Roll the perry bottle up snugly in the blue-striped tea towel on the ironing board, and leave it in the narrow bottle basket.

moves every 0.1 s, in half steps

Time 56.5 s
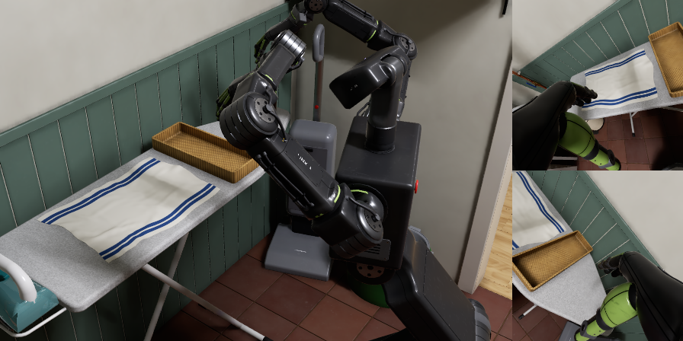C534 R513690684500600500404500528096t515488623i521606624m504606625r487607622l472604602e601680677 L491686590499600499596500472096t515512623i521394624m504394625r487393622l472396602e494645509

R500498497 L500498497
B502500497
B506499487
B512497475
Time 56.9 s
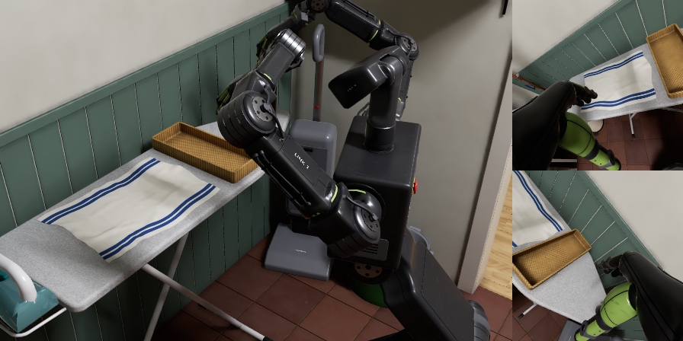C534 R515690685500600500405500530096t515488623i521606624m504606625r487607622l472604602e602680677 L491686593499600499595501470096t515512623i521394624m504394625r487393622l472396602e492645511

B518496463
B524494452
B529493442
B532492435
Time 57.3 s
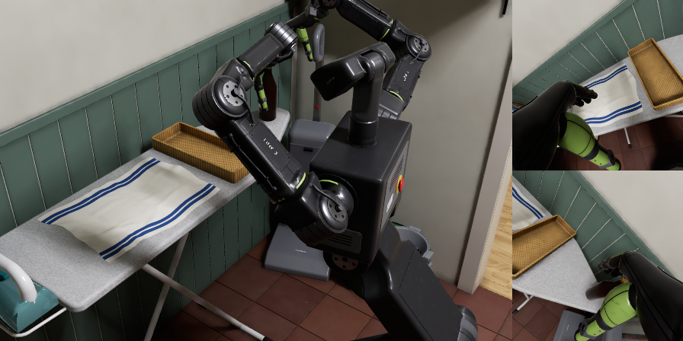C534 R527690699500600500411500545096t515488623i521606624m504606625r487607622l472604602e611680677 L489686611499600499590500455096t515512623i521394624m504394625r487393622l472396602e479645528

B534491429
B536491426
B536491424
B536490425
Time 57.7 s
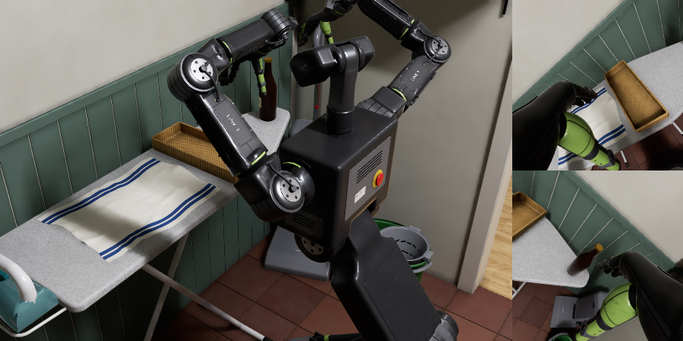C534 R548690714500600500423500564096t515488623i521606624m504606625r487607622l472604602e625680673 L491686637499600499577500436096t515512623i521394624m504394625r487393622l472396602e463645558

B535491429
B532492434
B528493441
B524494450
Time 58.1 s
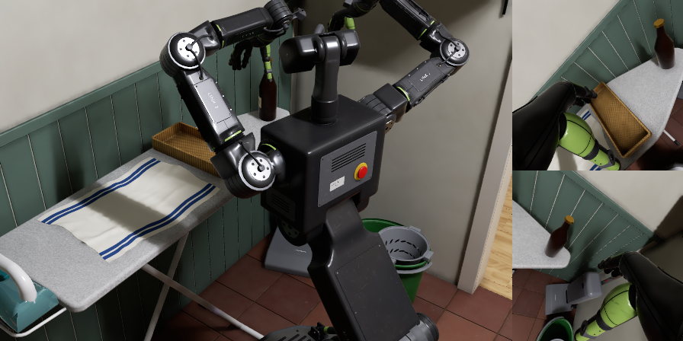C534 R569691723499600500437500578096t515488623i521606624m504606625r487607622l472604602e637680668 L498687659499600499563500423096t515512623i521394624m504394625r487393622l472396602e454645588

B519495461
B514497472
B508499485
hold
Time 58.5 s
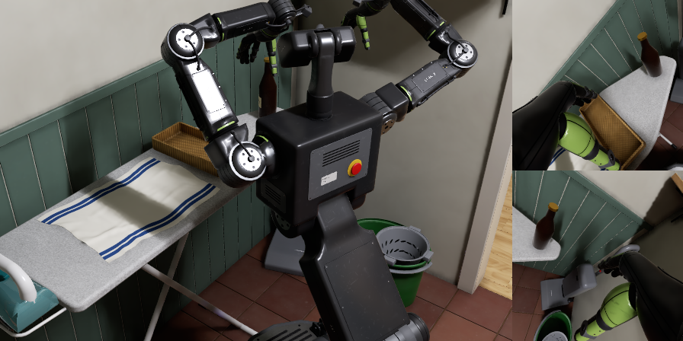C534 R577691726499600500443500582096t515488623i521606624m504606625r487607622l472604602e641680665 L501687667499600499558500418096t515512623i521394624m504394625r487393622l472396602e452645601

hold
hold
hold
hold
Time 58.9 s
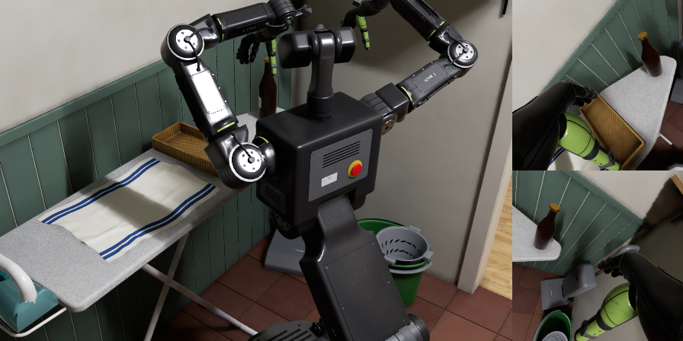C534 R577690725500600500443500582096t515488623i521606624m504606625r487607622l472604602e641680665 L501686666499600500558500418096t515512623i521394624m504394625r487393622l472396602e452645601

hold
hold
hold
R499496496
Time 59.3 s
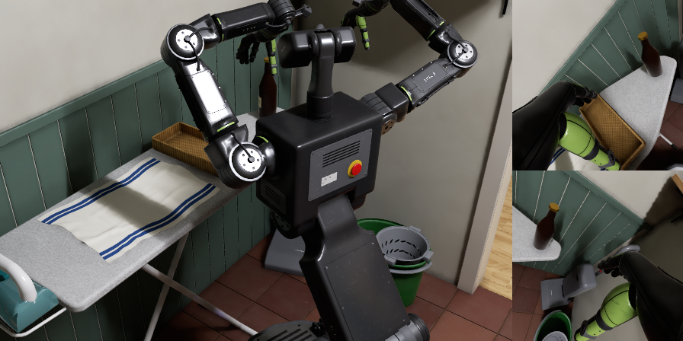C534 R576690725500600500443500582096t515488623i521606624m504606625r487607622l472604602e641680665 L501686666499600500558500418096t515512623i521394624m504394625r487393622l472396602e452645601

hold
hold
L502502499499498496500
L511506499499496487500
L518510500499494479500e497506505
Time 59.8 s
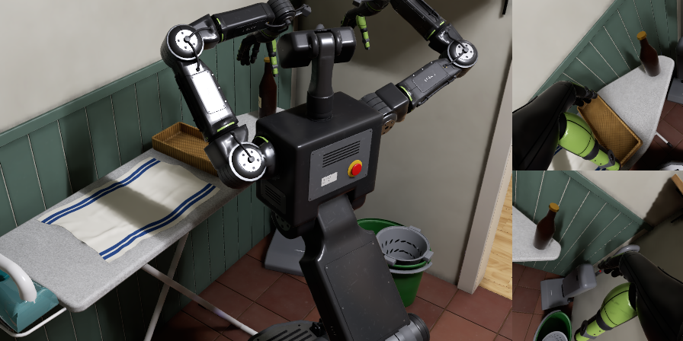C534 R577690725500600500443500582096t515488623i521606624m504606625r487607622l472604602e641680665 L503687666503600499559497419096t515512623i521394624m504394625r487393622l472396602e452646602

L527514500497492470500e494508507
R499498498 L537516501495488462500e491514510
L545516501493484453500e488518514
L553512501489478444500e486520513
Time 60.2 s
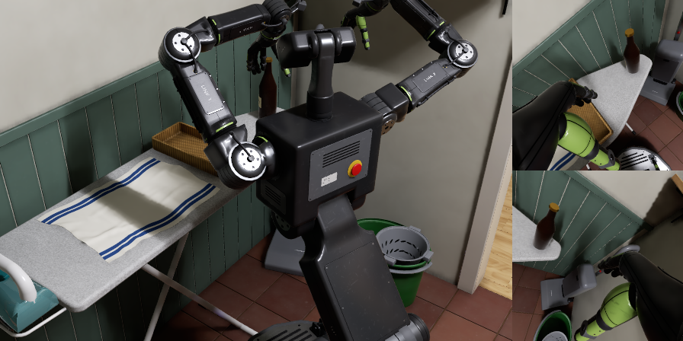C534 R577690725500600500443500582096t515488623i521606624m504606625r487607622l472604602e641680665 L512691667531595497562477425096t515512623i521394624m504394625r487393622l472396602e450649604

L560506500485472435500e484524515
L564500501480468429500e482528516
L563490503474462423500e481532518
L562476507465456417500e479536519
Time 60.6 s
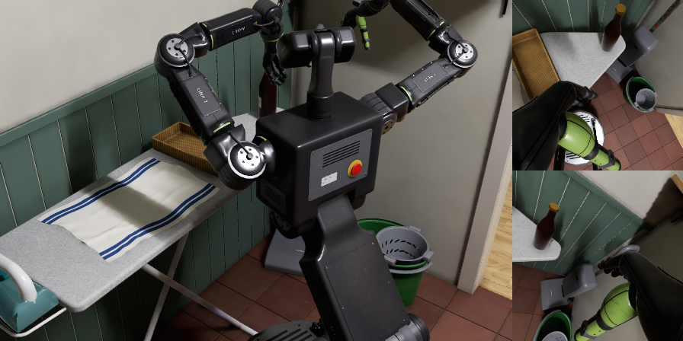C534 R577690725500600500443500582096t515488623i521606624m504606625r487607622l472604602e641680665 L528690668575566498555435447096t515512623i521394624m504394625r487393622l472396602e446655607

L559464512456450413500e479540519
L549454518446446410500e479542519
L534444529436444408500e479546519
L517438539426442408500e477548517
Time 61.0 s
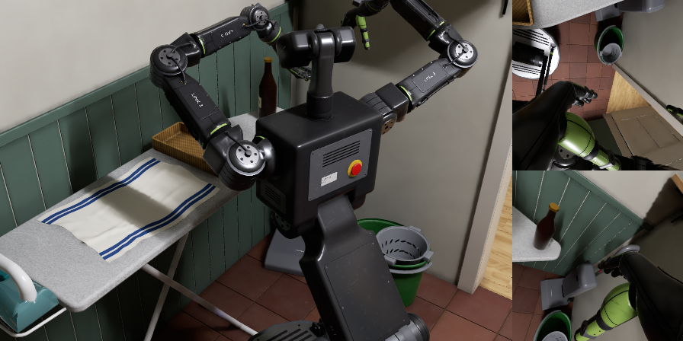C534 R577690725500600500443500582096t515488623i521606624m504606625r487607622l472604602e641680665 L540679673597508521509400497096t515512623i521394624m504394625r487393622l472396602e441664611

L500440551416444405500e478552515
L481444561408446403500
L460452570403448402500
L444466579397452400500
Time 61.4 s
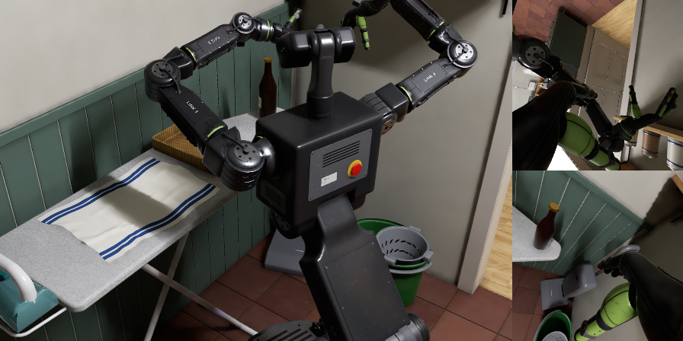C534 R577691725500600500443500582096t515488623i521606624m504606625r487607622l472604602e641680665 L536666689570477568435439546096t515512623i521394624m504394625r487393622l472396602e436675613

L430484584393458400500
L420504583393462400500
L413524579395466400500
L410544575397468399500
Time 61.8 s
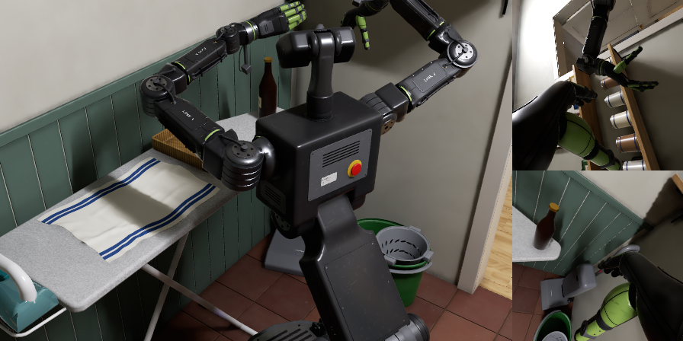C534 R576690726500600500443500582096t515488623i521606624m504606625r487607622l472604602e641680665 L518667709536507593413539530096t515512623i521394624m504394625r487393622l472396602e432686615

L409560568402470398500
L411574559407472401500
L418584548412472404500e492550498
L427590538417472410500e494548499
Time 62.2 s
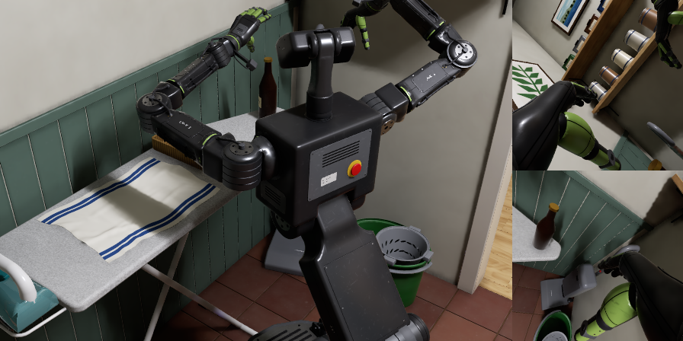C534 R576691726500600500443500582096t515488623i521606624m504606625r487607622l472604602e641680665 L499685722538547580466587465096t515512623i521394624m504394625r487393622l472396602e430698615

L434594527424472413500e494546499
L442594517431474421500e497542497
L452598511437474429500e499538498
L462584503445474437500e499532496
